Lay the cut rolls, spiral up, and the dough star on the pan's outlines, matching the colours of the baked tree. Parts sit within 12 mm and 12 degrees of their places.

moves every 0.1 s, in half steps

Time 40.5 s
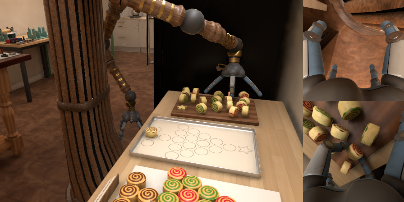C522 R613628583495594466533534588048t500466679i644500659m500533679r357500660e545525540 L463729660499600500437500422195t500610679i610500679m500390679r390500679e414573693

R499482501i492500506m500494498r507500506
R499476501i492500506r507500505
R497476503i493500505r506500505
R497482500
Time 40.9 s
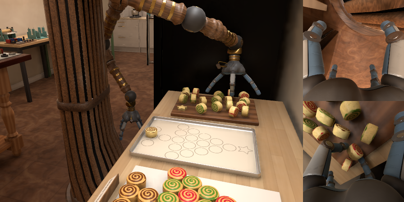C522 R613624583495594466533534588046t500467679i635500666m500533679r365500666e546522539 L463729660499600500437500422195t500610679i610500679m500390679r390500679e414573693

hold
hold
hold
R497478500
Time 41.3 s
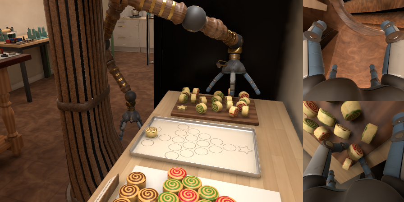C522 R613623583494594466533534588046t500467679i633500668m500532679r367500668e546522539 L463729660499600500437500422195t500610679i610500679m500390679r390500679e414573693

R495456497500498500500m500496499r499500499
R481450488501490499500
R466454477504482499500t500503499i501500499
R458456471506478500500e508474413
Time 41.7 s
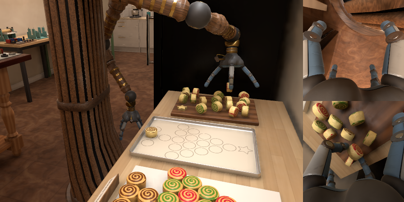C522 R608613581499594467524532592046t500468679i633500668m500533679r366500667e548517526 L463729660499600500437499422195t500610679i610500679m500390679r390500679e414573693

R448468466507472499500i502500499
R437482460508464500500r499500499
R427494455510460502500
R421496448513456502500e475492385
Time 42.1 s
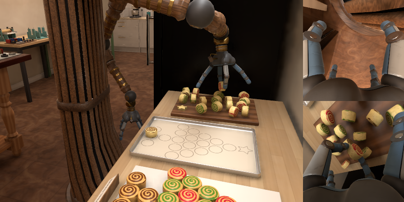C522 R595609572509596475497525597046t500468679i635500667m500533679r366500667e546514502 L463729660499600500437500422195t500610679i610500679m500390679r390500679e414573693

R408496440513448502500e464486373
R399496435514442504500e452486368
R393500432515440508500e442486372
R393500429514438509500e433480375
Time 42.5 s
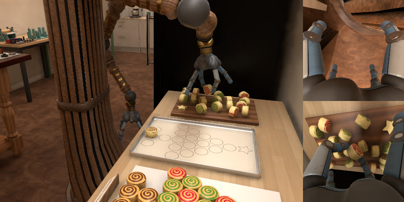C522 R570609556514599493449514585046t500468679i635500667m500533679r365500666e532509466 L463729660499600500437500422195t500610679i610500679m500390679r390500679e414573693

R393500429512436511500e427478383
R392500430512436513500e425470393
R395502431512438513500e426460405
R410526438509448513500t500502499i501500499r499500500
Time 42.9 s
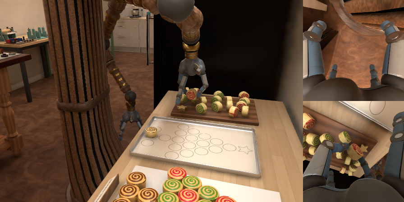C522 R549610544508600505418504557046t500468679i635500667m500533679r365500666e519504449 L463729660499600500437500422195t500610679i610500679m500390679r390500679e414573693

R442572453505470509500
R467590460501488504500
R471568453r499500499
R468540446r497500497
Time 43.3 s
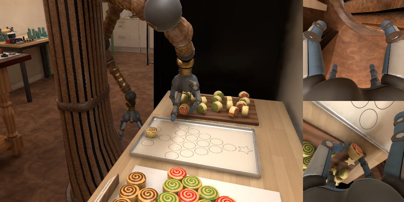C522 R541626533504600507413500549046t500467679i635500666m500533679r364500666e509509441 L463729660499600500437500422195t500610679i610500679m500390679r390500679e414573693

R468524446
R469510450m500496498r501500500
R469498450
R471484443
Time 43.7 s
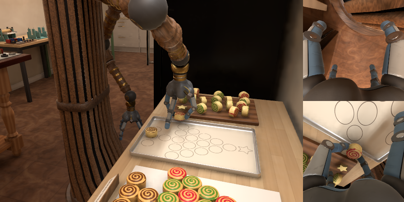C522 R534628522504600507413500549046t500467679i636500666m500532679r364500665e499507434 L463729660499600500437500422195t500610679i610500679m500390679r390500679e414573693

R472472433499500501500
R475470418497500503500
R479482398496498504500
R484494386494496503500
